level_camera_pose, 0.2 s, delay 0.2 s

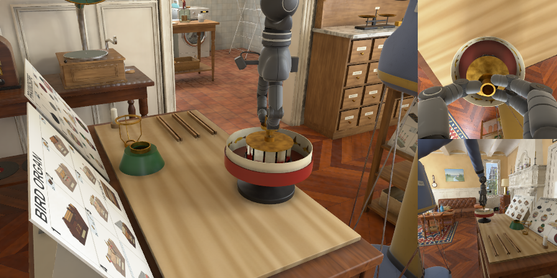R 140 305 748, 0 100 0, 4 0 100, 16, tips 0 -21 158, 15 16 160, -15 19 160. Camera 493, 0 42 91, 100 0 0
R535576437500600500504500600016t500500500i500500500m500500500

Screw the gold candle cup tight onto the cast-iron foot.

R535576437500600500576500565001t500505497i500496498m500493497
